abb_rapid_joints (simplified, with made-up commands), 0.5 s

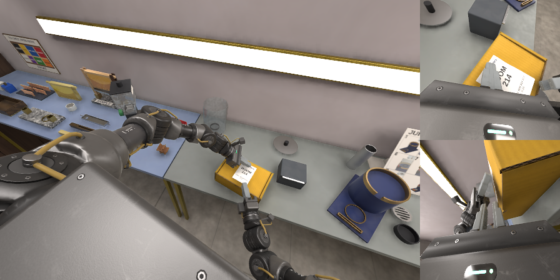R joints 29 2 -110 58 59 -11 -37, 487 100 105, 80 59 -6, -7 -1 -100, 13. L joints 58 29 -102 61 -11 20 -125, 611 136 95, 28 -73 -62, -94 -35 -1, 0. Torso joints 930. Base. Camera 112 42 823, 55 35 -76, 54 -84 0
T_ROB_R: MoveAbsJ [29.2,1.6,-110.4,57.6,58.6,-10.6,-37.0], v10, fine, tool0;
T_ROB_R: g_MoveTo 13.3;
T_ROB_L: MoveAbsJ [57.8,29.1,-101.8,61.4,-11.4,19.9,-125.3], v10, fine, tool0;
T_ROB_L: g_MoveTo 0.0;
Set_torso [929.9];
Set_base [0.0,0.0,0.0];

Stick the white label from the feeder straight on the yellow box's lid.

T_ROB_R: MoveAbsJ [30.6,10.0,-114.1,69.9,63.4,-12.2,-40.7], v150, fine, tool0;
T_ROB_L: MoveAbsJ [57.5,34.4,-102.0,73.3,-11.6,12.6,-125.1], v100, fine, tool0;
